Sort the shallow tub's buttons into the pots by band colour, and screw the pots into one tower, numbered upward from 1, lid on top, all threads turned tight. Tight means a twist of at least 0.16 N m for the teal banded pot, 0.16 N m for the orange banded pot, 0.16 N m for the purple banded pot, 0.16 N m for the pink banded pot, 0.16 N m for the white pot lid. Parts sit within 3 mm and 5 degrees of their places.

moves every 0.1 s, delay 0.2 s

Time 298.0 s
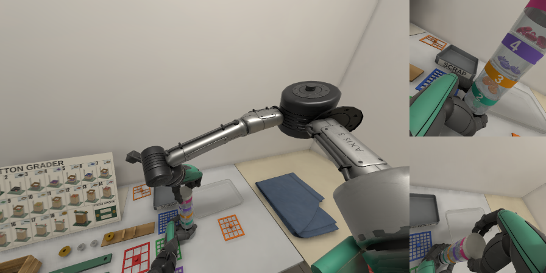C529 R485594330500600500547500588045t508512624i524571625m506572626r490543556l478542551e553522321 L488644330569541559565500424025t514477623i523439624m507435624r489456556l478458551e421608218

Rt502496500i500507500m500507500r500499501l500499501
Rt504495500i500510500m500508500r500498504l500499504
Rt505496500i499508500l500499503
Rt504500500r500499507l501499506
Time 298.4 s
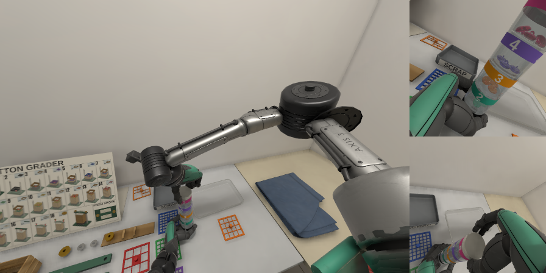C529 R485594330500600500547500588053t510509624i525576625m506578626r490542557l478541552e553522321 L488644330569541560566500425024t514476623i523439624m507435624r489456556l478458551e421608218

R500499500t502504500 Lt502469489
R500495500e500493498
R500490500r500500502l500500502e503492498 Lt501476493i499506498m499513494
R500483500t501502500r500500502e503491497 Lt500492498i500502499m500504498r500500501
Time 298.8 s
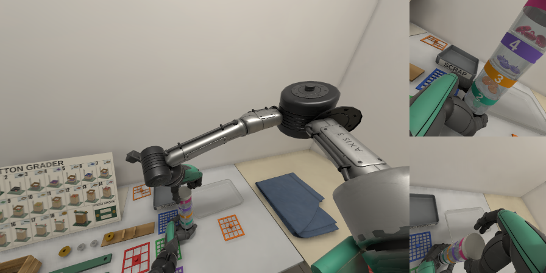C529 R485594330500600500548500588058t514509624i524582625m506582626r490541564l479540558e553522321 L488644330569541560566500425024t515476623i523439624m507435624r489456556l478458551e421608218

R500478500 Lt499501500i500499500m500499500r500500501
R501480500l500499501 Lt499501500i500499500m500499500
R502484498 Lt499501500i500498500m500499500
R508484492e510489496 Lt500501500i500498500m500498500
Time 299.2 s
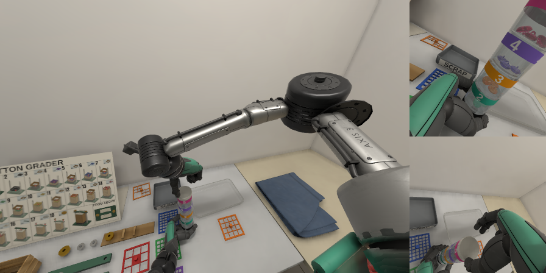C529 R485587329500600500547500588056t515511624i524582625m506582626r490541566l478540559e554518319 L488644330569541560566500425028t515479623i523438624m507433624r489456556l478458551e421608218

R515481484e513479491 Lt500505500i500493500m500494500r500501501l500501501
R524482474e518476488 Lt500511500i500484501m499487500r500500502l500500503
R530485467e522475485 Lt500518500i500480501m499483501r500502504l500501504
R532489466e523482487 Lt500517501i500479501m499482501r500503507l501502506
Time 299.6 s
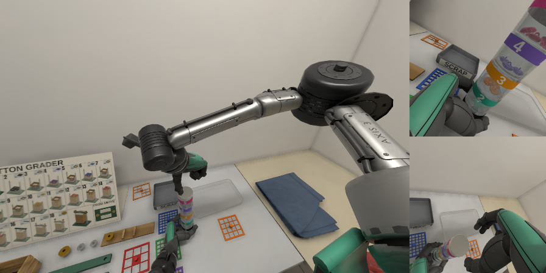C529 R489580325500600501547500588056t515511624i524582625m506582626r490541566l478539560e557513317 L488644330569541560566499425036t515482623i523433624m507429624r490457557l478458552e421608217

R529492469e521489490 L500499500t500509501
R521496478e516493493 L498498498r500500503l501501502
R513498486e508493493 L495497496t500499500r500500503l501500502
R506499493e503495496 L490494492t500499500
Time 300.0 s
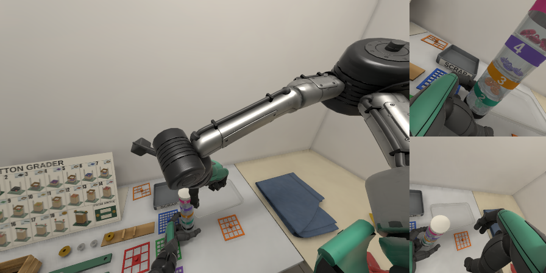C529 R501576312499600501547499588056t515511624i524582625m506582626r490541566l478539560e566506312 L488644330569540560566500425074t515499624i523410626m506409625r490459564l478461558e421608218

Re502498499 L486492488
L482489484
L480487481
L478482480e475486482
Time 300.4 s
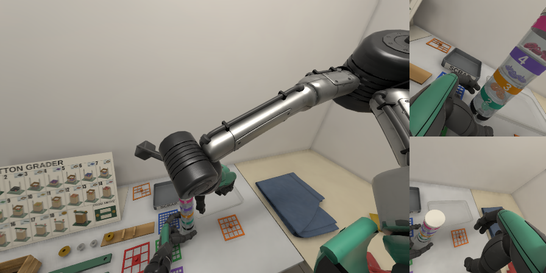C529 R504575309500600501547500588056t515511624i524582625m506582626r490541566l478539560e569503310 L484641326569540560566499425074t515498624i523409626m506409625r490459566l479460559e417607214

L478478480e473483483
L478474480e472481483
L479472481e473480484
L481473484e477480486
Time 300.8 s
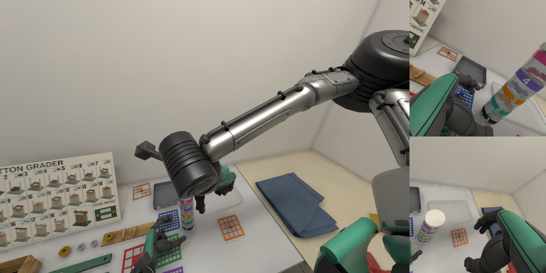C529 R503575309500600500547500588056t515511624i524582625m506582626r490541566l478539560e569503310 L474634318569541560566499425074t515498624i523409626m506409625r490459566l479460559e407602207

L486478488e482483489
L492486492e489489493
L496493496e494494496
L498497499
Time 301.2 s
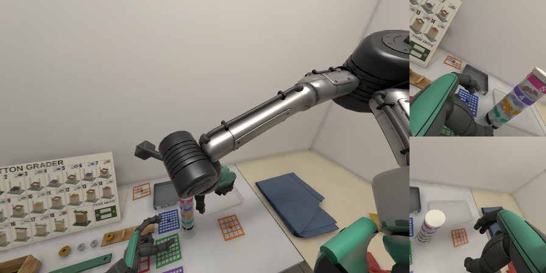C529 R503575309500600500547500588056t515511624i524582625m506582626r490541566l478539560e569503310 L467624312569541560566499425074t515498624i523409626m506409625r490459566l479460559e397594202

hold
hold
hold
hold
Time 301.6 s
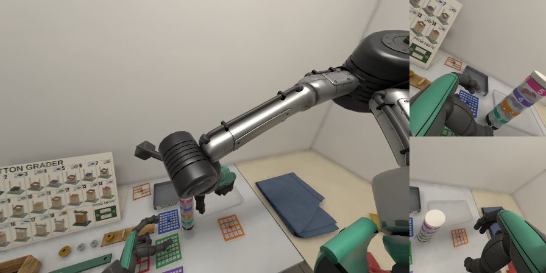C529 R503575309500600500547500588056t515511624i524582625m506582626r490541566l478539560e569504310 L467622311569541560566499425074t515498624i523409626m506409625r490459566l479460559e396592201

hold
hold
hold
hold
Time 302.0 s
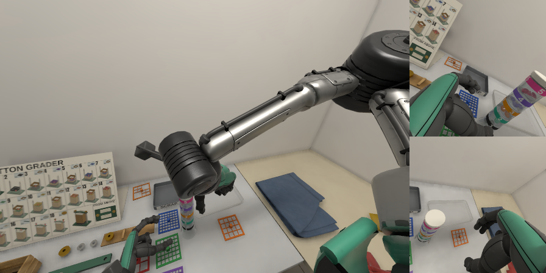C529 R503575309500600500547500588056t515511624i524582625m506582626r490541566l478539560e569503310 L467622311569540560566499425074t515498624i523409626m506409625r490459566l479460559e396592201

hold
hold
hold
hold
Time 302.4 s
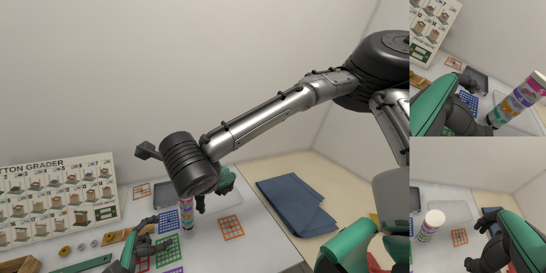C529 R503575309500600500547500588056t515511624i524582625m506582626r490541566l478539560e569503310 L467622311569540560566499425074t515498624i523409626m506409625r490459566l479460559e396592201

done
